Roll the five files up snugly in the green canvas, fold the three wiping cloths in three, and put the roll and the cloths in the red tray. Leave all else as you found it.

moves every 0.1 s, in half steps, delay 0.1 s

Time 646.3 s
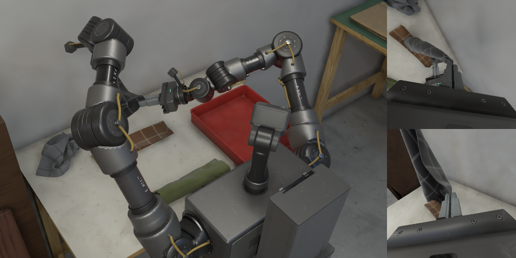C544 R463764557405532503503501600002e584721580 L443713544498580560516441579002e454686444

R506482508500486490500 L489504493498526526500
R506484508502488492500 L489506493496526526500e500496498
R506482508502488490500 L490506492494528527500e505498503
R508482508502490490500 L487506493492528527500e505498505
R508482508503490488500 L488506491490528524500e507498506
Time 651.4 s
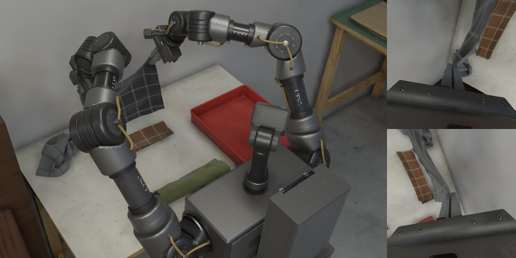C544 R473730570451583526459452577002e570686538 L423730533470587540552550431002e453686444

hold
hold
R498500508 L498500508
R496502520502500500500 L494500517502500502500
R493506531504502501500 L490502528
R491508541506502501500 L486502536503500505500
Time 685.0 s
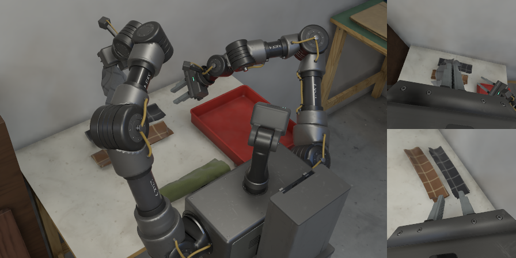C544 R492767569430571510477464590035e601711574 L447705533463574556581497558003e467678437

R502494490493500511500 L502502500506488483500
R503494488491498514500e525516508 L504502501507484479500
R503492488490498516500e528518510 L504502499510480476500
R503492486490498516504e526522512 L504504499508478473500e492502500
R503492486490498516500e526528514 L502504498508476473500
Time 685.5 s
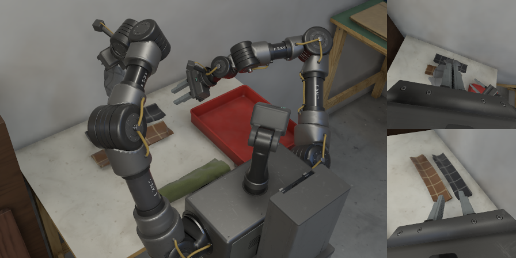C544 R492765567424565505479468592035e606714576 L448706533468577556572482567003e465679438

R504492484488498516500 L502504498508476473500e496502499
R503492486488498516500 L502504500508476473500e497500495
R503492486488498516500 L502502498508476473500
R501492486490498516500 L504502499508476475500
R501492486490500516500 L504504499508476475500
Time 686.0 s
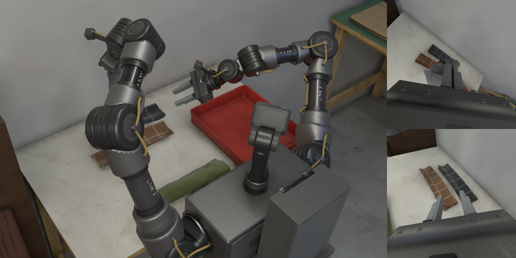C544 R493763563416554498482474595039e612721579 L448707533475579555550462578003e464679437

R503492486490498516500 L504504501506476475500e495502503
R503492486488498516503 L502504498506474475500
R503490486488498516500 L504504499503474476500e503500503
R503490486488498516500 L504504499503474476500
R502490484490498516497 L504504499503472478500e507500504
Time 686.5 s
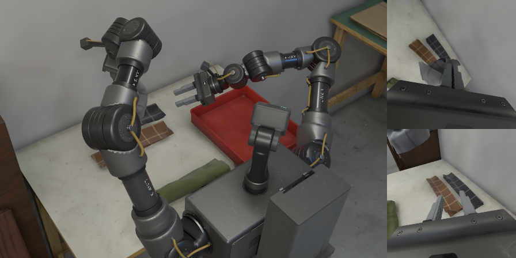C544 R494761560409541493484481597041e617728582 L449708532480582554522450584003e462680438

R503492486490498516500 L504504499503472478500
R504492484490498516500 L504504499501472478500e509498506
R503492486488498516500 L504504499501472478500
R501492486488498516500 L505504497499472477500
R503492486490498516500 L505504497499472477500e512500509
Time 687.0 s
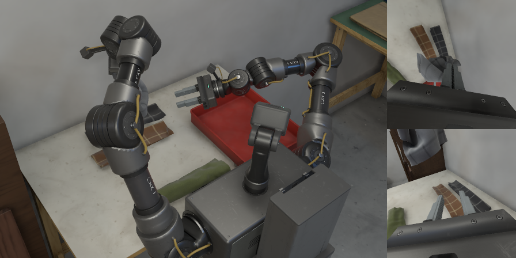C544 R494759556404527489485487598038e620735584 L451709532483584551491447584003e463680440

R503492486490500516500 L504504499499472479500
R503492486490500516504 L507502497499472479500e517498508
R504492484490498516500 L505504497499472479500
R503492486488498516500 L502504498499470479500e512498509
R503492486488498516500 L502504498499470479500
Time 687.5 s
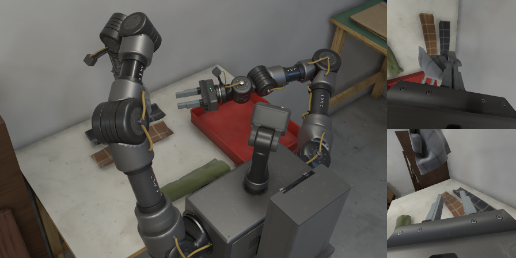C544 R495757553402513486485494599042e622743586 L452710532488588547461452579003e466680442

R503494488491498514500 L507502497497472479500e514498509
R502496492493500511500 L507504497497472479500
R499496494496500507500 L505504497496472481500
R501496496497500505503 L505504497496472481500e514500511
L505502497497470479500
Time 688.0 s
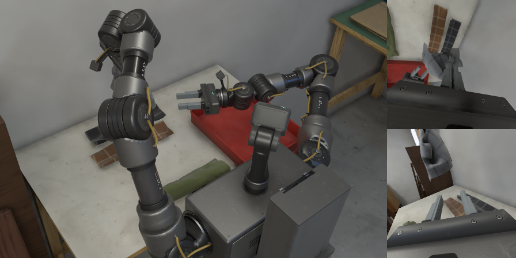C544 R495755550401501485485500599042e622749588 L453711531492590542434464566003e469680446

R500500498500500500496 L505502497497470479500
L505504497494470480500e514502511
L505504497494472480500
L505502495494472480500e513500507
L505502497494472480500
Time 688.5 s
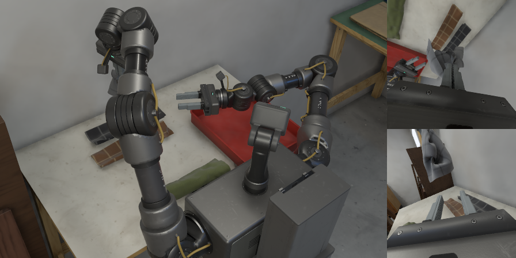C544 R495755550401500485485500599040e622750588 L454712531499593537414480547003e473680449

L505504497494472480500e508502510
L504504499494474482500
L503502497495476485500e503502507
L503502497497482487500
L503502497496488491500
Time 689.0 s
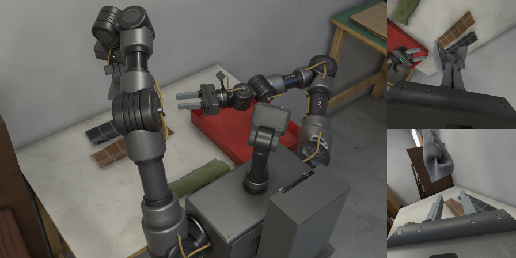C544 R495755550401500485485500599040e622750588 L455713530505594533403496526003e475681452

L500502498497494495500e500500500
hold
hold
hold
hold
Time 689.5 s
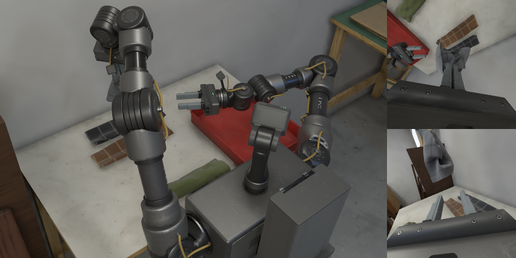C544 R495755550401500485485500599040e622750588 L456713530508595532402501520003e475680452

hold
hold
hold
hold
hold
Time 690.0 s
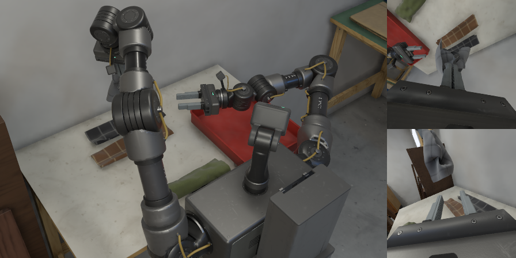C544 R495755550401500485485500599040e622750588 L456713530508595532402501520003e475680452

hold
hold
hold
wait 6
R498500500500502500500 L500500502500494498500
R494502499500504500500 L499502504500488498500
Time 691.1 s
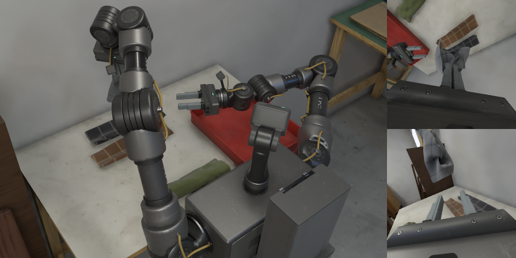C544 R495755550401500485485500599040e622750588 L456713530508595532402501520003e475680452

R490502500500508500500 L497506505501482496500
R488504499500512500500 L497508505499476496500e493502496
R488504499500514498500 L494508507499472496500
R486504499500516498500 L496506507501470496500
R486502499500516500500 L496506509501470494500e492502500
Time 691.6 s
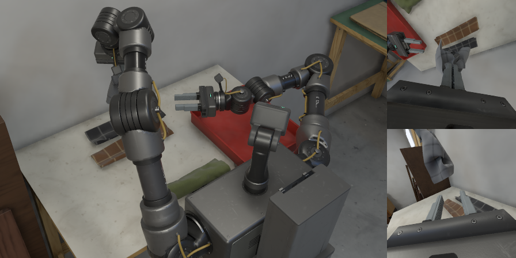C544 R493756550400501492492500600040e617749589 L455715531505594532400504504003e474681452

R486506499500516500500 L496508509501472494500e494502501
R486506499500514498500 L494510507499472494500e496502501
R486504499500514498500 L496508507499470496500e497502503
R486504499498516500500e459474499 L496508509501470496500e499502504
R486504499500516500500 L496508509501472496500e499504504
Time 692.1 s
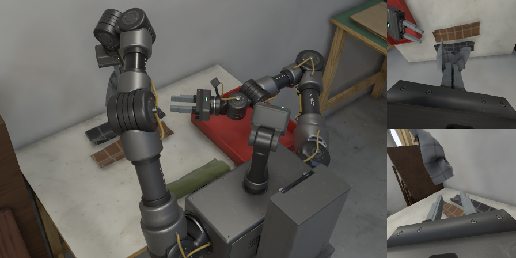C544 R489757550400501505505500600040e609745589 L454717533501594533403509478003e472682453

R486504499500516498500 L496510509501472494500e499500504
R486504499500514498500 L496508507499470494500
R486506499500516500500 L496508507499470494500
R485506501498516500500 L496508509501470496500
R484506498498516498500 L495510511501470496500
